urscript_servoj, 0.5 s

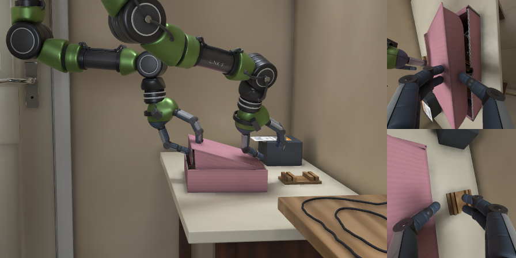R joints -9 23 54 22 -78 11, 654 -74 86, 58 21 -78, 80 -31 51, 40, tips 0 -30 145, 12 27 147, -12 27 146. L joints -30 -7 94 0 -82 -2, 458 -6 101, 59 -38 -71, -60 39 -70, 28, tips 0 23 145, 12 -22 146, -12 -22 147. Torso joints 782. Base. Camera -87 -1463 366, 35 93 -14, 94 -35 1
servoj([-0.1546, 0.3986, 0.9397, 0.3820, -1.3650, 0.1880]) # right
rq_move(173) # right
set_thumb([0.000, -0.030, 0.145]) # right
set_index([0.012, 0.027, 0.147]) # right
set_middle([-0.012, 0.027, 0.146]) # right
servoj([-0.5319, -0.1198, 1.6327, 0.0033, -1.4278, -0.0427]) # left
rq_move(199) # left
set_thumb([0.000, 0.023, 0.145]) # left
set_index([0.012, -0.022, 0.146]) # left
set_middle([-0.012, -0.022, 0.147]) # left
set_torso([0.782])
set_base([0.000, 0.000, 0.0000])

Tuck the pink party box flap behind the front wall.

servoj([-0.1560, 0.3968, 0.9370, 0.3836, -1.3638, 0.1870]) # right
rq_move(163) # right
set_thumb([0.000, -0.035, 0.146]) # right
set_index([0.012, 0.027, 0.146]) # right
servoj([-0.5348, -0.1138, 1.5665, 0.0029, -1.3606, -0.0407]) # left
rq_move(203) # left
set_thumb([0.000, 0.021, 0.145]) # left
set_middle([-0.012, -0.022, 0.146]) # left
set_base([0.000, 0.000, 0.0001])
